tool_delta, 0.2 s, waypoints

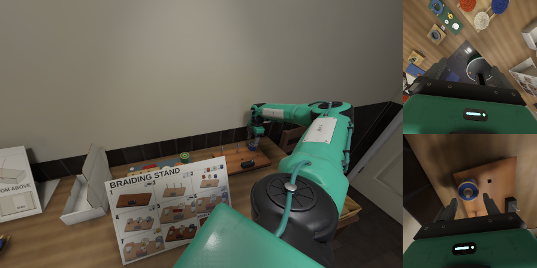R 310 584 756, 0 100 0, 22 0 -98, 63. L -658 306 -17, 0 100 0, 60 0 80, 110. Base. Head -53 35. Camera 682, 0 58 82, 100 0 0

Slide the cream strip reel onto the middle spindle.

R459506484500500499503 L500500500 B500500500 E500500
